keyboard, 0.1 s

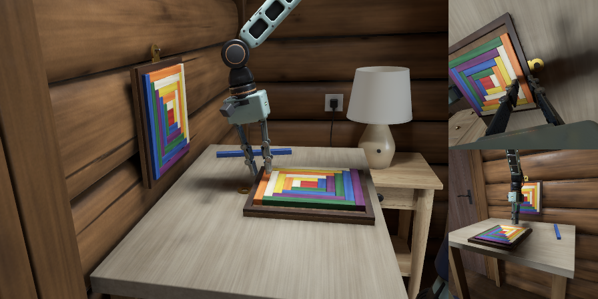R 74 340 920, 19 98 -5, -93 19 33, 26. Base. Camera 403, -1 30 95, 100 5 0

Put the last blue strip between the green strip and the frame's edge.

> d1 r1 w14 i1 e4 z6
